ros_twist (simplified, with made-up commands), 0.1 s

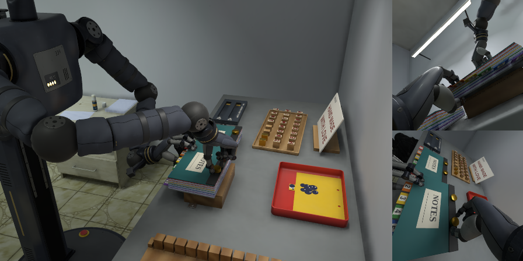R 620 10 890, 0 0 -100, 42 91 -1, 15, tips 14 26 124, 15 69 125, 6 43 73, -10 40 65, -22 40 58. L 501 117 848, 98 3 -19, -19 -1 -98, 34, tips 14 -23 124, 23 -72 125, 5 -72 124, -11 -43 56, -22 -42 51. Base. Camera 854 -807 1433, -30 84 -45, 94 33 -2

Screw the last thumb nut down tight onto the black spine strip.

right_twist: {linear: {x: 0.003, y: 0.000, z: 0.003}, angular: {x: 0.03, y: 0.01, z: 1.27}}
right_gripper: {position: 0.012}
right_thumb: {thumb_x: 0.009, thumb_y: 0.041, thumb_z: 0.000}
right_index: {index_x: 0.001, index_y: -0.037, index_z: 0.001}
right_middle: {middle_x: 0.000, middle_y: 0.000, middle_z: 0.000}
right_ring: {ring_x: 0.000, ring_y: 0.000, ring_z: 0.000}
right_little: {little_x: 0.000, little_y: 0.000, little_z: 0.000}
left_twist: {linear: {x: 0.000, y: 0.000, z: 0.000}, angular: {x: 0.00, y: 0.00, z: 0.00}}
left_gripper: {position: 0.020}
left_thumb: {thumb_x: 0.000, thumb_y: 0.000, thumb_z: 0.000}
left_index: {index_x: 0.000, index_y: 0.000, index_z: 0.000}
left_middle: {middle_x: 0.000, middle_y: 0.000, middle_z: 0.000}
left_ring: {ring_x: 0.000, ring_y: 0.000, ring_z: 0.000}
left_little: {little_x: 0.000, little_y: 0.000, little_z: 0.000}
cmd_vel: {linear: {x: 0.000, y: 0.000}, angular: {z: 0.00}}
